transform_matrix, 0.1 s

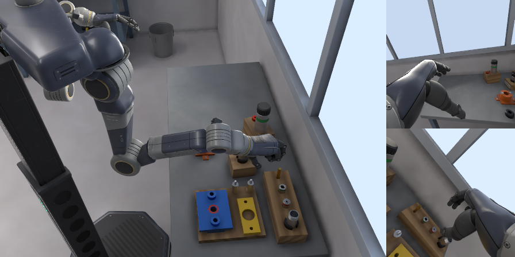R 399 -504 254, 24 -22 -95, 90 -32 30, 54, tips 15 13 124, 24 82 125, 7 82 125, -10 40 66, -21 39 60. L 402 230 381, 21 -61 -76, -87 23 -43, 96, tips 15 12 123, 21 -106 124, 4 -106 125, -13 -107 122, -28 -104 102. Base. Camera -222 -862 1085, 47 53 -71, 73 -68 -3
right matrix: 0.367 0.898 0.243 0.399 0.922 -0.318 -0.219 -0.504 -0.120 0.304 -0.945 0.254; gripper: 0.054; thumb: 0.015 0.013 0.124; index: 0.024 0.082 0.125; middle: 0.007 0.082 0.125; ring: -0.010 0.040 0.066; little: -0.021 0.039 0.060
left matrix: -0.439 -0.874 0.211 0.402 -0.755 0.231 -0.613 0.230 0.487 -0.428 -0.761 0.381; gripper: 0.096; thumb: 0.015 0.012 0.123; index: 0.021 -0.106 0.124; middle: 0.004 -0.106 0.125; ring: -0.013 -0.107 0.122; little: -0.028 -0.104 0.102
base: 0.000 0.000 0.000

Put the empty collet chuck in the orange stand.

right matrix: 0.335 0.906 0.257 0.394 0.938 -0.295 -0.182 -0.551 -0.089 0.302 -0.949 0.224; gripper: 0.056; thumb: 0.015 0.012 0.124; middle: 0.006 0.082 0.125; ring: -0.010 0.040 0.067; little: -0.020 0.039 0.060
